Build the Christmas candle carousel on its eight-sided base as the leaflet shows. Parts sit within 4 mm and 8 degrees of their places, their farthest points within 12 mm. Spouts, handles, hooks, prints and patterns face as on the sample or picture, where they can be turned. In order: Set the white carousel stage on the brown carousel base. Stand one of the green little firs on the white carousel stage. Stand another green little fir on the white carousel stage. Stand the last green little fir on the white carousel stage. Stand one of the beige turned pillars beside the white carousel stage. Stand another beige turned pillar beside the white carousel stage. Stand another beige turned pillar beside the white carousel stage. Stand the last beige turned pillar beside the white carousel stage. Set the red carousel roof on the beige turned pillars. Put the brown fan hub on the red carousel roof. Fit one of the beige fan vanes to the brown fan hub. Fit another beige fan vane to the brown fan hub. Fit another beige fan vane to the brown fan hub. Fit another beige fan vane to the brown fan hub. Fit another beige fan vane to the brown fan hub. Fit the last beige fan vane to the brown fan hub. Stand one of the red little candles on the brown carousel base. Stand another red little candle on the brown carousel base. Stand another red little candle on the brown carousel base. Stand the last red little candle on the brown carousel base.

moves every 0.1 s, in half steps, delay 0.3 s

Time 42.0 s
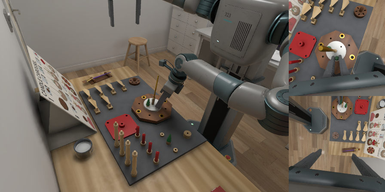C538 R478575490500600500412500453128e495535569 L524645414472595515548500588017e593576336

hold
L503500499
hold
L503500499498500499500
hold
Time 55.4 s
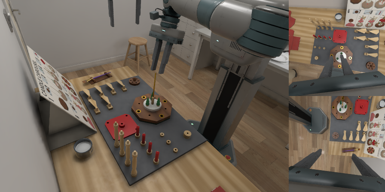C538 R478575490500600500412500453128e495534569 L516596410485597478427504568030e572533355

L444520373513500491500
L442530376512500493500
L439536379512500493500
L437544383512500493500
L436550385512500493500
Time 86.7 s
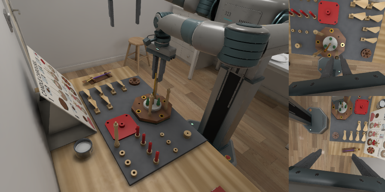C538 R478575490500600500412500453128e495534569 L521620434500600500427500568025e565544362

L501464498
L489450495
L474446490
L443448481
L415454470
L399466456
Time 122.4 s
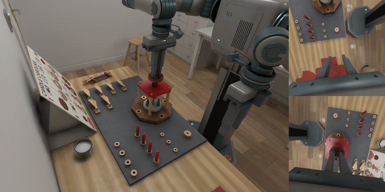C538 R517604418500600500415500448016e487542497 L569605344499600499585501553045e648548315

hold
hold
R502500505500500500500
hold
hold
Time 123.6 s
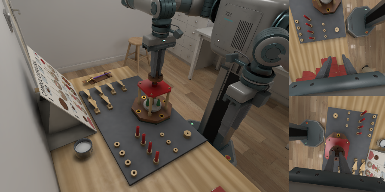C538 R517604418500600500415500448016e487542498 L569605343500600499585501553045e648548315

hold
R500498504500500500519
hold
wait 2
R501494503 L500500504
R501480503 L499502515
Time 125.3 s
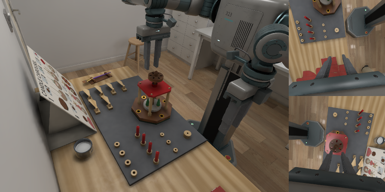C538 R511598422502600497415500448035e485541508 L569603344500600499585501553045e648547315

R384582506463500480500
R384586493463500480500e509580551 L502500501
R384586484463500480500e510582525
R387588476465502481500e511580501
R396586472467502482500
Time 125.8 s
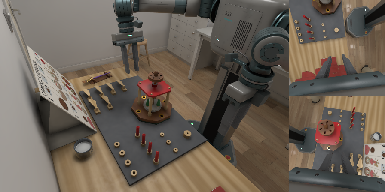C538 R491610431516596477415501447035e484558533 L569605344500600500585500553045e648548315

R412584471471502486500
R433576470478500490500
R460562472487500494500
R484546474
R499526484
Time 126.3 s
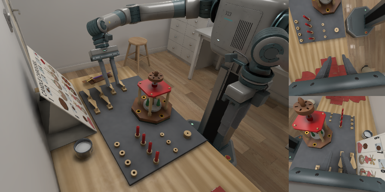C538 R467629427530583453415501447035e486573534 L569605344500600500585500553045e648548315

hold
hold
hold
hold
hold
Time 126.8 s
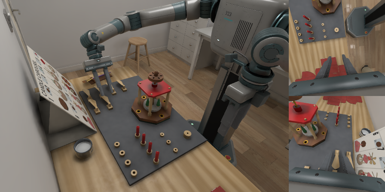C538 R461638422533580449415501447035e487579528 L569605344500600500585500553045e648548315

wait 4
R502498501
hold
hold
R505508494497500501486
R510518485
R513532477
R516538472
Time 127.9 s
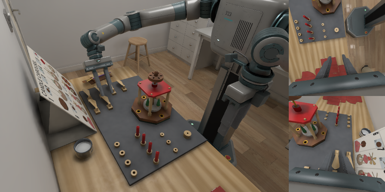C538 R462638422532580449415500447035e487579528 L569605344500600500585500553045e648548315

R515538474
R516532477
R510520485
hold
hold
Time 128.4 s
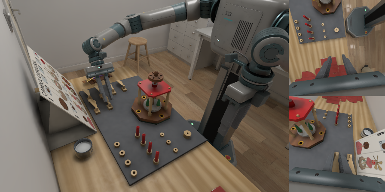C538 R464645417532579448415500447021e488583525 L569605344500600500585500553045e648548315

hold
hold
R503498504500500500478
hold
hold
hold
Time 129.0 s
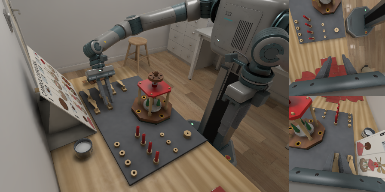C538 R465647416532579448415500447021e488584523 L569605344500600500585500553045e648548315

R501490503
R501476503
R505460503
R512446503
R527430504
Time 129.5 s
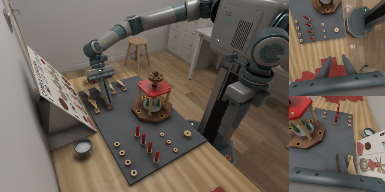C538 R465646416532579448415500447007e488584523 L569605344500600500585500553045e648548315

R547414505
R565400507502500501500
R579392507
R587388509504500502500
R593388510
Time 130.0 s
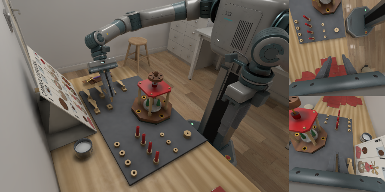C538 R469634416532579448415499447007e487580527 L569605344500600500585500553045e648548315

R595390510503500499500e491438522
R599392510503500499500e492438516
R601394511503500499500e494442513
R605398513504500502500
R608408515
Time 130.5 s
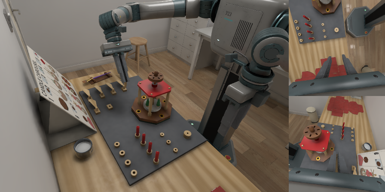C538 R486613417530581450415499448007e485569534 L569605344500600500585500553045e648548315

R608424515
R598446514
R579468512
R553492510
R530510506
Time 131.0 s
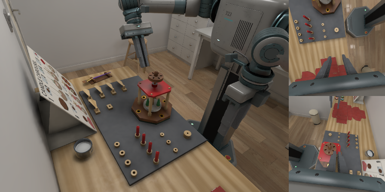C538 R507595420529582451415499448007e484558536 L569605344500600500585500553045e648548315

R515518505
hold
hold
hold
hold
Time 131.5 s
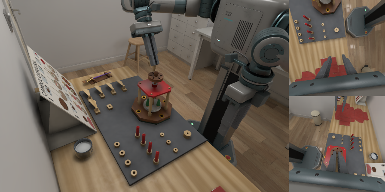C538 R515594421530582451415500448007e484557536 L569605344500600500585500553045e648548315

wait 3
R499500502
R497504501
R496508500
R497512501
R499512502
R498510504496500498500
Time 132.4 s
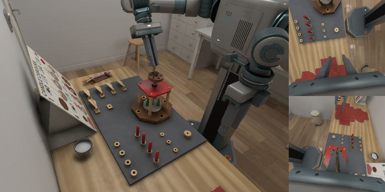C538 R515595421530582451415499448007e484557536 L569605344500600500585500553045e648548315

R499506506493498497500
R498506508490498493500
R498506508492498494500
hold
R501502503496500498500
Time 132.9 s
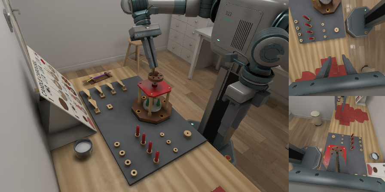C538 R515597421531581449415499447007e484559537 L569605344500600500585500553045e648548315

hold
hold
hold
R502502501
R502506501
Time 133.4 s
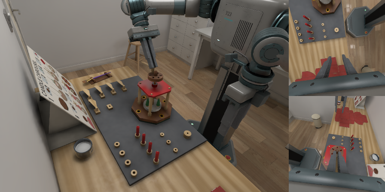C538 R514598421533578447415499447007e485562540 L569605344500600500585500553045e648548315

R502510501
R504514502
R504514502
R504516502
R502518501
R502518501
R502518501
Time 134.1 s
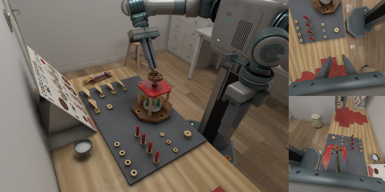C538 R514599421533578446415499447007e485563541 L569605344500600500585500553045e648548315

hold
R500500500500500500500
R502500501502500501500
hold
hold
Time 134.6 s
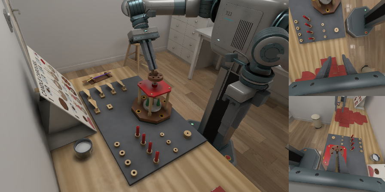C538 R514600421533577446415499447007e485564541 L569605344500600500585500553045e648548315

hold
R504500502
hold
R502500501500500500510
R502500501500500500505
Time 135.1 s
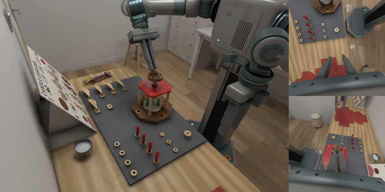C538 R514600421533578446415499447007e485564541 L569605344500600500585500553045e648548315

hold
hold
R504496502
R504484502 L505494494
R501470503 L508490484
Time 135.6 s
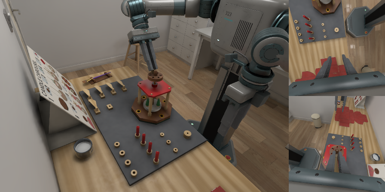C538 R514600421533578446415499447012e485564541 L569605344500600500585500553045e648548315

R492460512 L508486488
R482458523 L504486500
R463464544 L498486513
R442472565503500499500 L495488515
R428490581 L496500513
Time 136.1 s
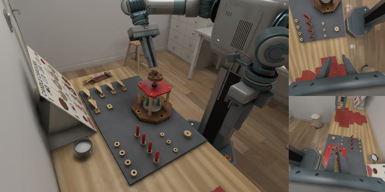C538 R514597421533578446415499447012e485562540 L570604342500600500585500553045e649547315

R421512586 L498512508
R422542587 L500516504
R423564585502500501500e523524567 L501512503
R427584582e525530563
R431596578e524530556
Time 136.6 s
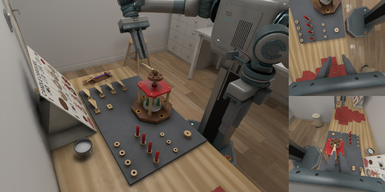C538 R501593435533578447415500447012e487560551 L569604344500600500585500553045e648547315

R434606572502500501500
R437612570
R440614564504500502500
R444614562
R452608552
